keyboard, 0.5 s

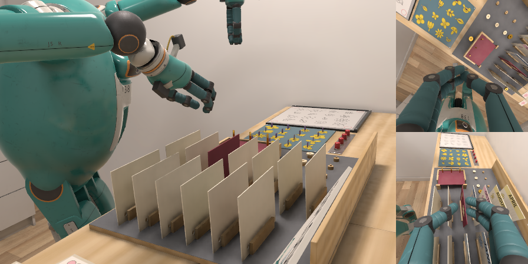R -3 154 795, 51 63 58, 81 -13 -57, 14, tips 0 -16 145, 12 15 146, -12 15 146. L 106 38 1136, 0 100 0, 3 0 -100, 0, tips 0 5 145, 12 -3 146, -12 -3 146. Base. Camera 375, -1 26 97, 100 5 0

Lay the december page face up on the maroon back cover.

R> a28 r3 w16 i3 q4 j3
